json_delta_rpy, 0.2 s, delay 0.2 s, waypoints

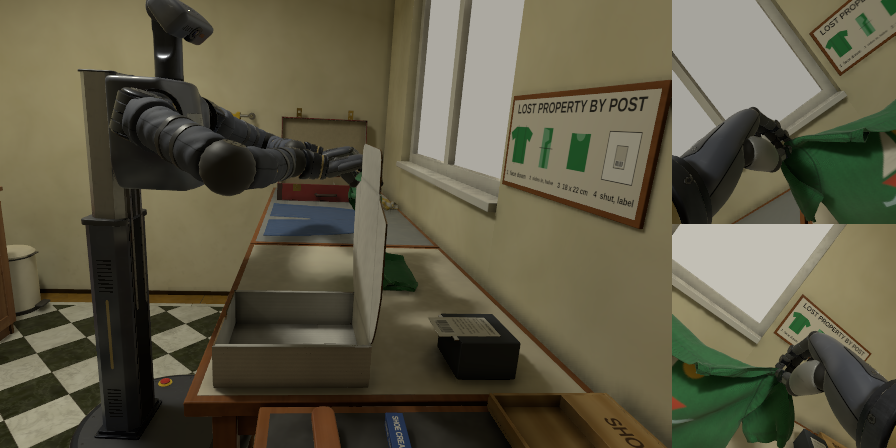R 591 -90 277, 70 12 -70, 69 12 71, 0, tips 17 46 122, 21 59 126, 4 53 124, -12 49 122, -27 51 109. L 571 201 277, 71 -1 -70, -70 1 -71, 0, tips 16 -47 121, 22 -59 126, 4 -56 124, -12 -51 121, -28 -53 110. Base. Camera 495 -1186 442, 0 97 -23, 100 1 5

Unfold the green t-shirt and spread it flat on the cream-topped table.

{"right": {"position": {"x": -46.8, "y": -5.5, "z": -42.1}, "rotation": {"roll": -0.4, "pitch": 2.6, "yaw": -0.1}, "thumb": {"thumb_x": 1.1, "thumb_y": 19.6, "thumb_z": -9.9}, "index": {"index_x": -1.5, "index_y": -19.3, "index_z": -7.9}, "middle": {"middle_x": 0.5, "middle_y": -6.1, "middle_z": -3.2}, "ring": {"ring_x": 0.0, "ring_y": 0.8, "ring_z": 0.0}, "little": {"little_x": 0.1, "little_y": 0.0, "little_z": 0.0}}, "left": {"position": {"x": -47.2, "y": -4.2, "z": -42.8}, "rotation": {"roll": 0.1, "pitch": 2.9, "yaw": 0.0}, "thumb": {"thumb_x": 1.9, "thumb_y": -17.7, "thumb_z": -9.1}, "index": {"index_x": -2.4, "index_y": 17.4, "index_z": -6.8}, "middle": {"middle_x": 0.4, "middle_y": 4.8, "middle_z": -2.4}, "little": {"little_x": 0.1, "little_y": -0.9, "little_z": 0.0}}, "base": {"forward": -0.1, "left": 0.0, "turn_left": 0.0}}
